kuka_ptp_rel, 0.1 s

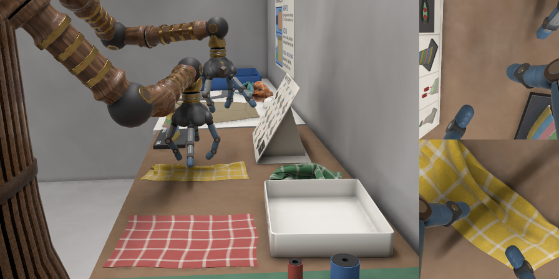R joints -21 37 -57 79 31 -99 77, 448 298 69, 0 0 -100, 100 1 0, 76, tips 0 -48 179, 146 0 157, 0 48 179, -145 0 159. L joints 89 63 -94 110 63 -95 76, 533 530 187, 0 0 -100, -57 -82 0, 70, tips 0 45 179, 146 0 157, 0 -45 179, -146 0 158. Torso joints 484. Base. Camera 589 -1220 522, -6 97 -26, 100 5 -4

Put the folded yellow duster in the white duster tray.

R: PTP_REL {A1 0.01, A2 0.03, A3 0.04, A4 0.19, A5 0.03, A6 -0.20, A7 0.06}
R: GRIP(75.9)
L: PTP_REL {A1 0.09, A2 0.04, A3 0.28, A4 0.13, A5 0.13, A6 -0.28, A7 -0.08}
L: GRIP(70.0)
SET_torso({t1 -8.7})
